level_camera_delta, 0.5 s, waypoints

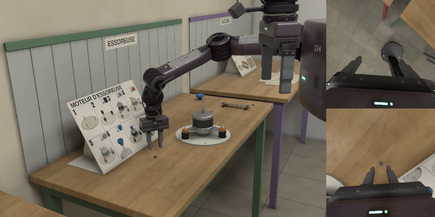R -53 564 1265, 0 100 0, -93 0 -36, 34. L 228 167 688, 0 100 0, -1 0 100, 110. Base. Camera 619, -1 31 95, 100 3 0

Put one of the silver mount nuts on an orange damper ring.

R499542500500510500500 L501500501 B500500500
